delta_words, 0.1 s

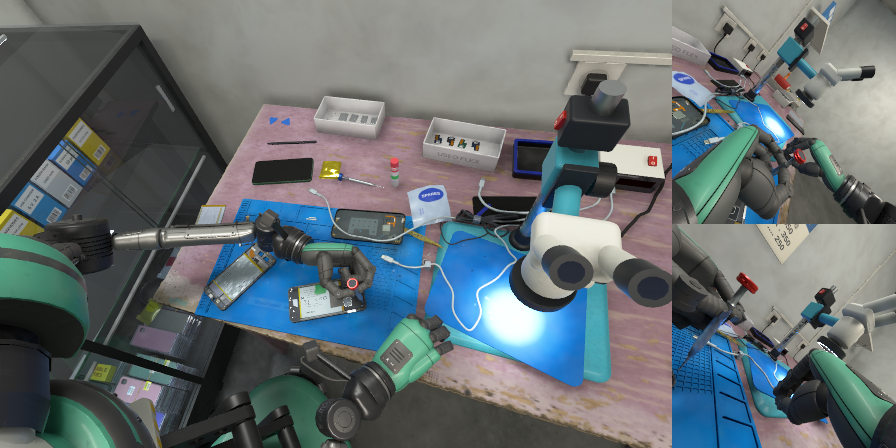R 61 645 171, 49 79 37, 56 -61 56, 0, tips 13 40 123, 21 48 125, 4 50 125, -12 51 122, -28 53 109. L -51 600 219, 40 14 -91, -92 -1 -40, 0, tips 17 -38 106, 19 -54 107, 7 -45 63, -10 -43 56, -22 -41 51. Camera 694, -13 84 52, 99 15 0

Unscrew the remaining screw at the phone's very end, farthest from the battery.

R right 0 open 1t502503500i500503500m500500500r500500500l500501500 L left 2 cw 9t502484491i503515490m500500500r500500500l501500501
